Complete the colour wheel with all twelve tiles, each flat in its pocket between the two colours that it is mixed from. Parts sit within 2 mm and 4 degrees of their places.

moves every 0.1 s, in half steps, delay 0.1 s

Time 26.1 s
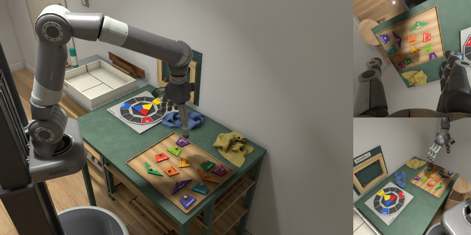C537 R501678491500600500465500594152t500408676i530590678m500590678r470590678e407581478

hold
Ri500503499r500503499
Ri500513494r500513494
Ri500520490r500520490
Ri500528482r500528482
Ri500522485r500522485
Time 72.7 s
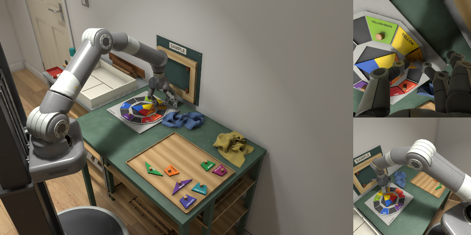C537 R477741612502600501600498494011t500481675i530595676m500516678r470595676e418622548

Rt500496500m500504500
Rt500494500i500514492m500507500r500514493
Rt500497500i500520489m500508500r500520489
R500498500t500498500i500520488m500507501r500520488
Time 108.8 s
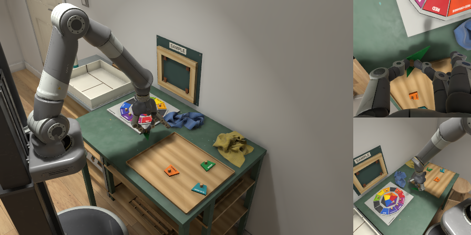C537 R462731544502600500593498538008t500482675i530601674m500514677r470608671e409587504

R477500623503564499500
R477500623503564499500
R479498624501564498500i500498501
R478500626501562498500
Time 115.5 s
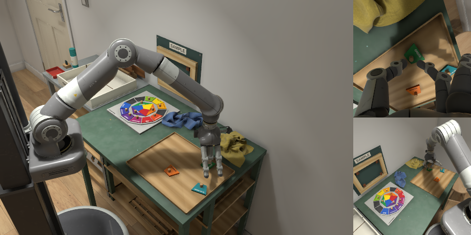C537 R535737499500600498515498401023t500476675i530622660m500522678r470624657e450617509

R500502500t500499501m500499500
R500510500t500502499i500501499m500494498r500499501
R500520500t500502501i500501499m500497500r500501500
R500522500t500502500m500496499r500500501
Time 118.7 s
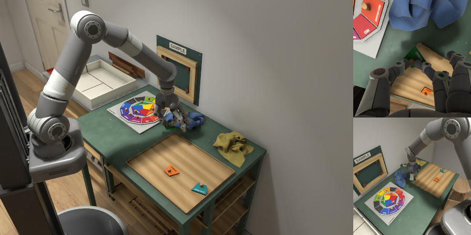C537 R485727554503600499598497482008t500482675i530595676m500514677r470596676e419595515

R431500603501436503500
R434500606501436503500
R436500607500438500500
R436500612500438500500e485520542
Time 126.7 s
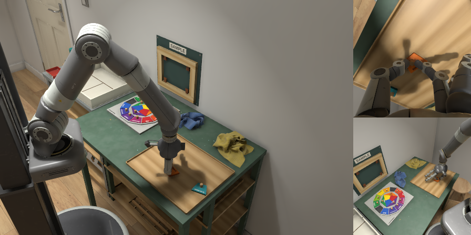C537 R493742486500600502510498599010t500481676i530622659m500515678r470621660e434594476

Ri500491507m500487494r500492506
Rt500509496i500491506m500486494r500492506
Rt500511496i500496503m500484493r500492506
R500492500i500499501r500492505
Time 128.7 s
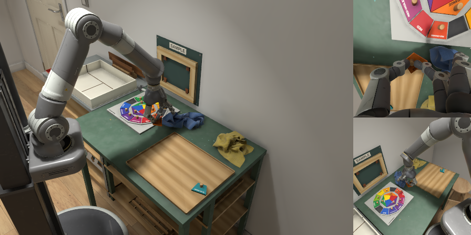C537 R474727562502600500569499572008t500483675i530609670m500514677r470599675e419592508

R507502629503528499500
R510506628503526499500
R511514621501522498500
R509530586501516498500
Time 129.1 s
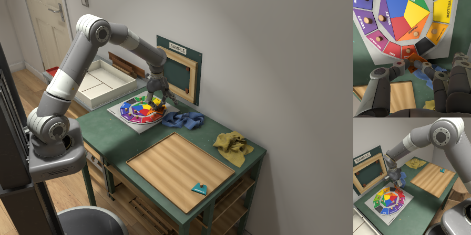C537 R476728590501600500583499556008t500483675i530609670m500514677r470599675e422602525

R505542542503508499500
R504536511
R502526501503500499500
R500516500
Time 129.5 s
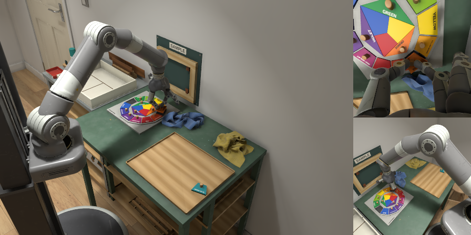C537 R477736599502600500586499551008t500483675i530609670m500514677r470599675e425612534

R501508498
R501502498
hold
hold
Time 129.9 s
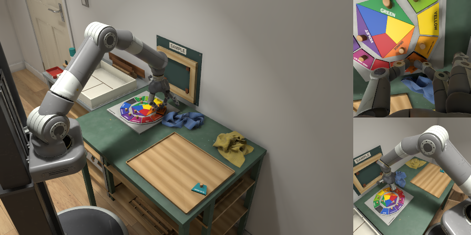C537 R477737599502600500586498551008t500483675i530609670m500514677r470599675e425613535

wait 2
R500502500499502502500
R500506500501502503500
R502508501
R501508498
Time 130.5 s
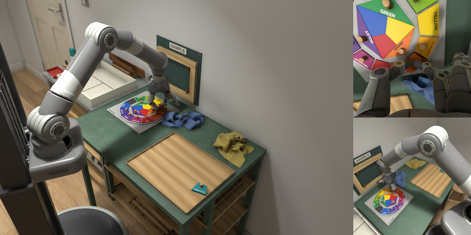C537 R477738599501600500586499550008t500483675i530609670m500514677r470599675e426613535

R500508500
R500510500t500508497i500499500m500488495
Rt500503499i500499500m500496499
R500504500t500499500i500501500m500501500
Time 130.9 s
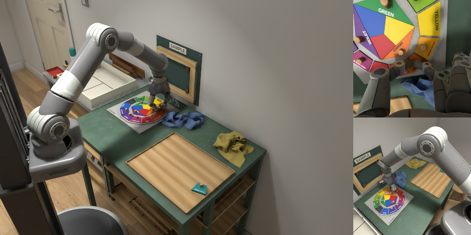C537 R477740599501600501586499550008t500483675i530607670m500514677r470599675e426614535

Rt500498500i500501500m500502500
Rt500497500i500501500m500503500
Rt500495500m500504500
Rt500494500i500507495m500505500r500512492
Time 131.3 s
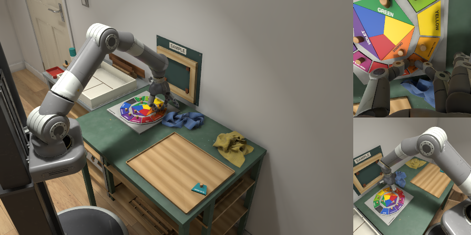C537 R477740599501600501586499550013t500480675i530609670m500517678r470599675e427614535

Rt500493500r500518488
R501498498t500494500m500503500r500519487
R501486498t500497500i500506495r500515489
R501472498t500500501i500506495r500509493
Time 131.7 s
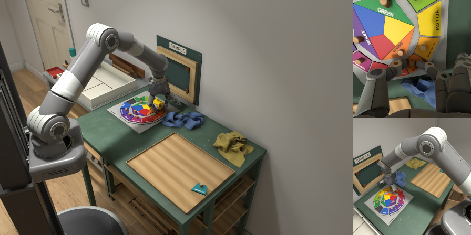C537 R477740599501600501586499550024t500474675i530615665m500522678r470617663e426614535

R501452492500496500500t500502500r500505495
R507436479500494500500i500505496
R521434448500492500500t500501500i500505496r500502498
R534444416499488502500t500501500i500505496
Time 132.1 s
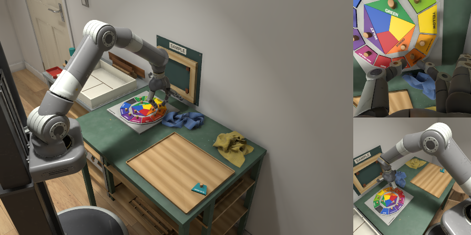C537 R478729596501600501585498553024t500475676i530619662m500522678r470623658e424606528

R541464396499484502500i500505496
R543482386500484500500
R545494382498484499500
R547498383497482501500i500502498
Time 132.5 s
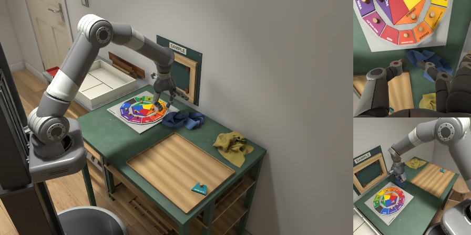C537 R487722572501600502578498563023t500475676i530623659m500522678r470625656e426598514

R547500381499480502500
R547500381500480500500
R546500380498480499500
R545500382498480499500
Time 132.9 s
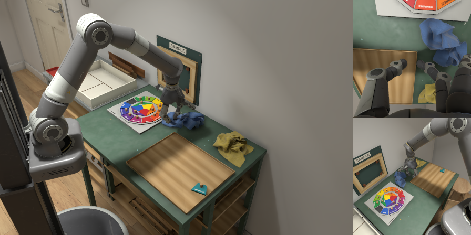C537 R497722546501600502567498574023t500475676i530623659m500522678r470625657e429595501

R547500383500480500500
R547500381500480500500
R547500381500482500500
R547500383498482499500
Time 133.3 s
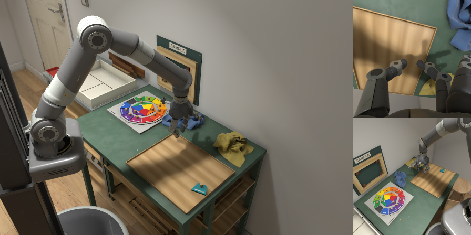C537 R506722523501600502556498583023t500475676i530623659m500522678r470625657e431594492

R546500380498480499500
R546500380500480500500
R547502383500482500500
R547506383498484499500
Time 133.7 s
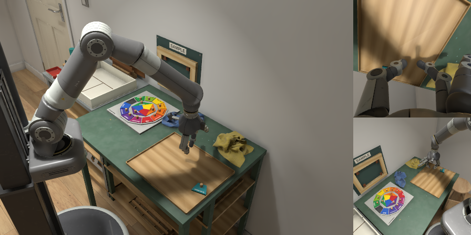C537 R517722493501600502542498591023t500475676i530623659m500522678r470625657e438596478

R545522386498486499500
R541538396500486500500
R529550426500488500500
R516552459499492497500
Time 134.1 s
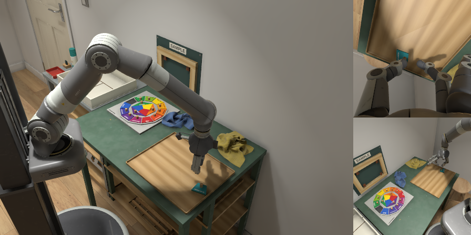C537 R526728469500600502531498595023t500475676i530623659m500522678r470625657e446604468

R507540485499496497500
R502526496
R498514499
R499508502
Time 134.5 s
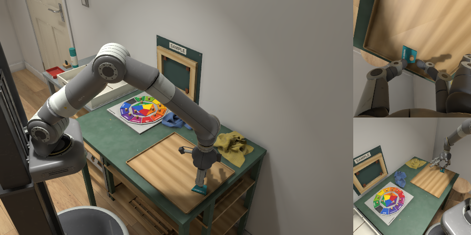C537 R528736466500600502529498596023t500475676i530623659m500522678r470625657e449607467

hold
hold
hold
R500510500i500502498
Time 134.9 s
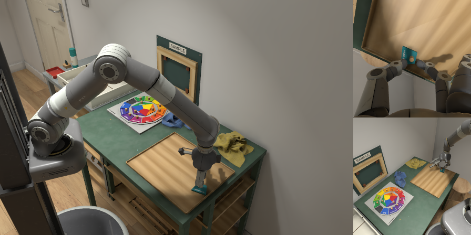C537 R528737466501600502529498596023t500475676i530623659m500522678r470625657e449607467

R500520500t500503500i500501499m500495499r500498502
R500524500i500502498m500497500r500500501
R500520500i500502498m500496499r500499501
R499512502t500506498i500499500m500492497r500497503
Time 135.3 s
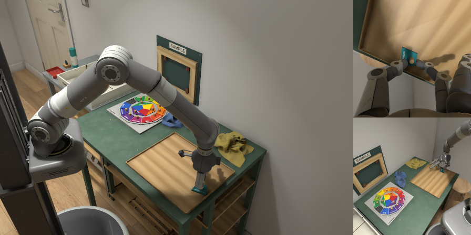C537 R528741466500600502529498596018t500477676i530622660m500519678r470625657e451609467

R499506502t500504500i500503497m500496500r500500499
R500504500m500498501r500502498
R500504500t500499501m500503502
Rt500502499i500503497m500495498r500499501
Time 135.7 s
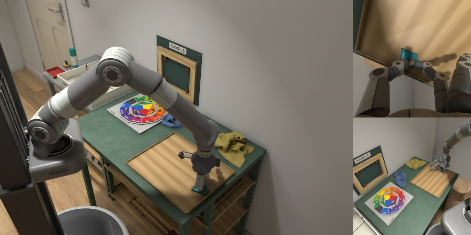C537 R528742466501600502529498596012t500481675i530619662m500516677r470623658e452609467

Rt500507497i500499501m500488495r500493506
Rt500509496i500495504m500485493
Ri500493505m500488495r500492506
Rt500510497i500492506m500487495r500492506
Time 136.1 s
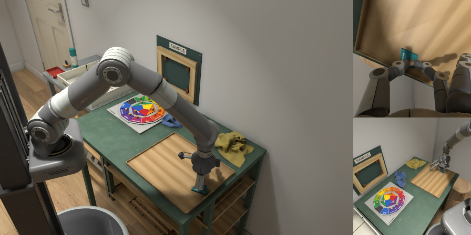C537 R528742466501600502529498596009t500482675i530618663m500514676r470619661e452610467

Ri500492505r500492506
R500498500i500492505r500492505
R500492500i500495503m500486495r500492505
R500482500i500494503m500485494r500492505
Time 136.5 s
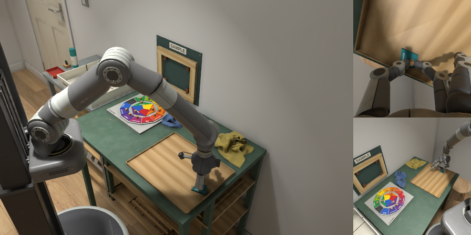C537 R528742466501600502529498596008t500483675i530607671m500514677r470609669e451609467

R496462505500504500500i500494503r500492505
R491446516500510500500r500492504
R475444541500516500500i500494503
R460450570500522500500
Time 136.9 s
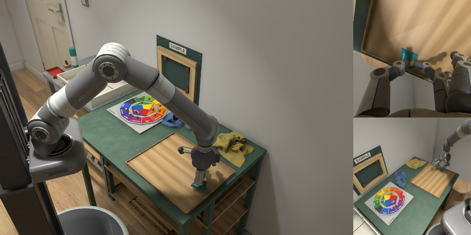C537 R526733468501600502534498594008t500482675i530601674m500514677r470599674e445603470

R446466590500528500500i500495502r500496501
R438482602499530502500
R436494607499532502500
R437498610499536502500
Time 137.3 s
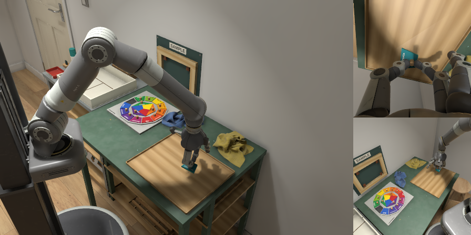C537 R514727489502600502553498585008t500482675i530595676m500514677r470594676e435595481

R436500607502538501500
R436500607502538501500
R436500607501538503500
R436500607499540502500
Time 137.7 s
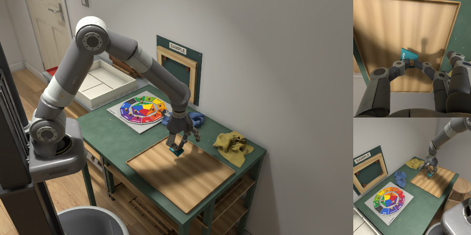C537 R500727513502600501575498566008t500482675i530595676m500514677r470594676e428592492

R436500607500542500500
R436498607502542501500
R434500606502542501500
R436500607500542500500
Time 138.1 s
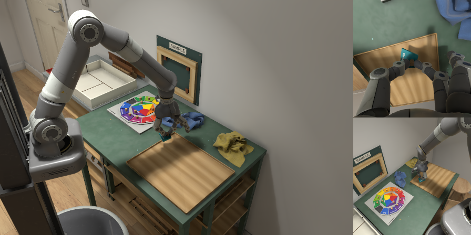C537 R486727537502600501592498539008t500482675i530595676m500514677r470594676e420591503

R436500607500542500500
R436500607502542501500e465508557
R436500607502542501500e465512557
R436498607502542501500e469514554
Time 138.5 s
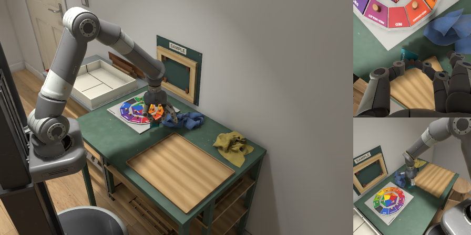C537 R472727561502600500600498508008t500482675i530595676m500514677r470594676e413593515

R436500607500540500500e471518555
R436500607500540500500
R436502607502538501500
R436500607502536501500
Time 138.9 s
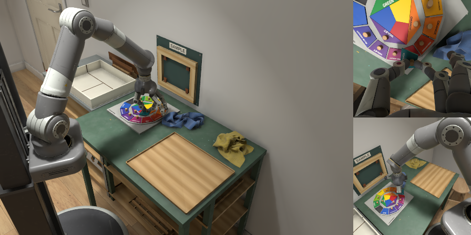C537 R458727585502600499597498476008t500482675i530595676m500514677r470594676e406597528

R437498605500534500500
R436500607501534498500
R436510607503532499500
R442520599502528501500
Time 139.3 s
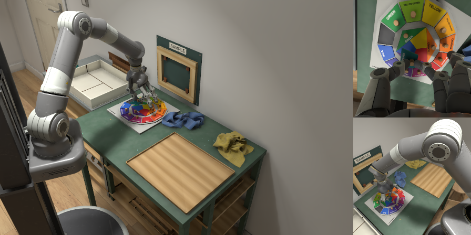C537 R444727609502600499587498452008t500482675i530595676m500514677r470594676e399605541

R459532571502520501500
R477540540502514501500
R492534514
R499524502
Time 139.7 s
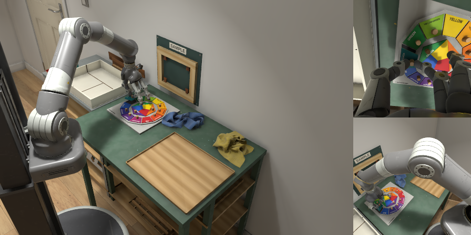C537 R436735622501600498580498440008t500482675i530595676m500514677r470594676e397614549

R501514498
R501508498
hold
hold
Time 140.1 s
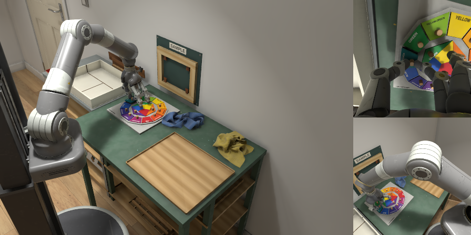C537 R436737622501600499580499440008t500482675i530595676m500514677r470594676e397614549

R500500500501502498500
hold
hold
hold
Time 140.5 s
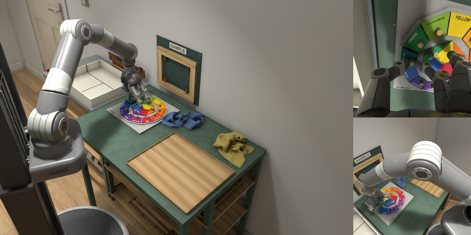C537 R436738623502600499579498439008t500482675i530595676m500514677r470594676e397614549

R500502500
R499504502498502499500
R499506502
R501508503
R502508501
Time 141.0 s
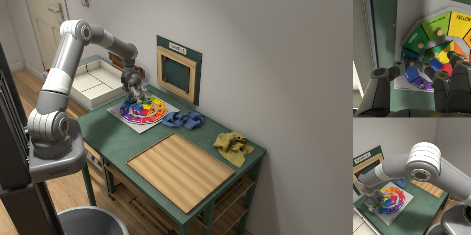C537 R436739623502600498579497438008t500482675i530595676m500514677r470594676e396615550

R500508500
R500508500
R500508500
hold
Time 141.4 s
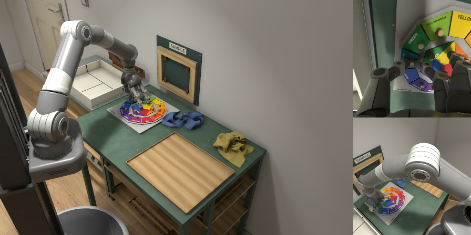C537 R436740623502600499579498438008t500483675i530595676m500514677r470594676e397616551

hold
R502500501
R502494501
R500490500
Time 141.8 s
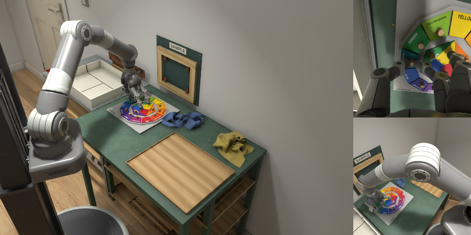C537 R436740623502600499579498438008t500483675i530595676m500514677r470594676e397616551

R500488500
R500490500
hold
R500498500
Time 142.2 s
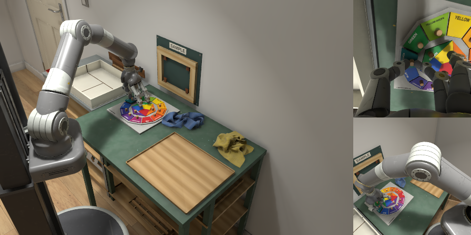C537 R436737623502600499579498438008t500483675i530595676m500514677r470594676e396615550

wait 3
R501502498
R500504496500498500500
R500508496
R501508498
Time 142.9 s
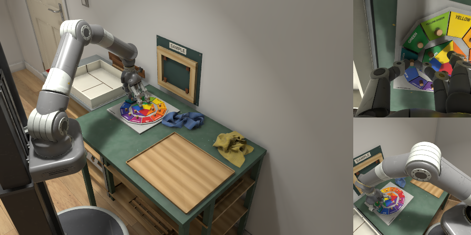C537 R436738622502600499579497439008t500483675i530595676m500514677r470594676e396615550

R500510500
R500510500
hold
R500502500
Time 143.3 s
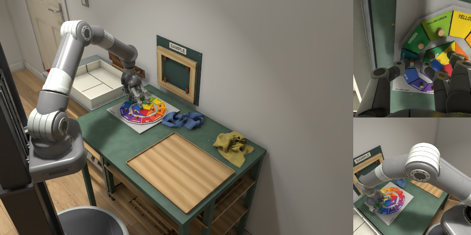C537 R436740622502600498579497439008t500482675i530595676m500514677r470594676e397616551

hold
hold
Rt500507497m500489496
Rt500502499m500496499
Rt500499500m500501500
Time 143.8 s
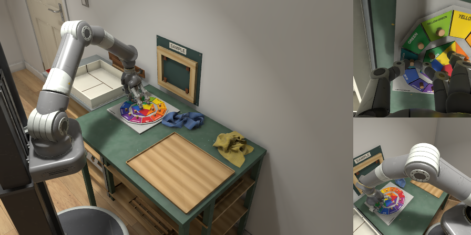C537 R436740622502600499579498439009t500482675i530595676m500514677r470594676e397616551

Rt500498500m500502500
Rt500497500m500503500
Rt500496500m500504500
Rt500496500i500504498m500504500r500504498
Rt500496500
Rt500497500
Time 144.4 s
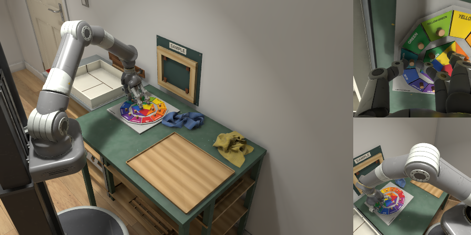C537 R436740622502600499579497439017t500478675i530595676m500519677r470595676e397616551

hold
Rt500498500
Rt500499500
hold
R501498498
R501494498
R500484500t500501500i500509495r500509496
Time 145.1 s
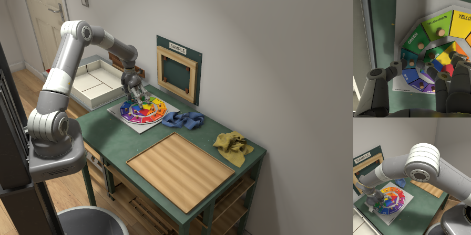C537 R436740622502600499579498439022t500475675i530599674m500521677r470598674e397616551

R500472500t500496500i500515491m500506500r500517491
R500452500t500487501i500516490m500515501r500516490
R501434498i500514491r500515489
R505418489i500511492r500512491
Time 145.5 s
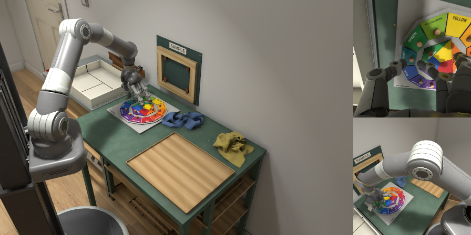C537 R436734622502600499579497439030t500472675i530611667m500526678r470612667e396613548

R511408476i500509493m500504500r500508494
R519408463r500505496
R527418451
R528436449499500502500
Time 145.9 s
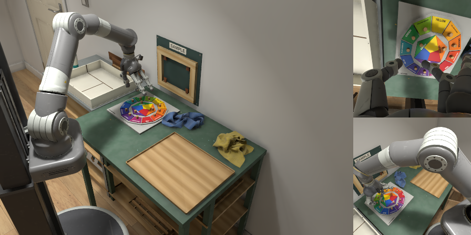C537 R439712616502600499579498439049t500463676i530623658m500535678r470623658e395601536

R523454455i500501499r500501499
R517470468
R510482478
hold
